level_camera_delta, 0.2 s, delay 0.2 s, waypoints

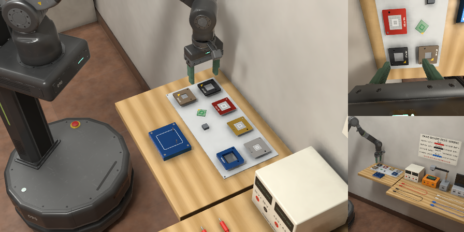R 42 974 1096, -1 100 -1, -89 -1 -46, 75. Camera 1054, -4 72 69, 100 5 0

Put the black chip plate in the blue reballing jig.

R520537513500503499500
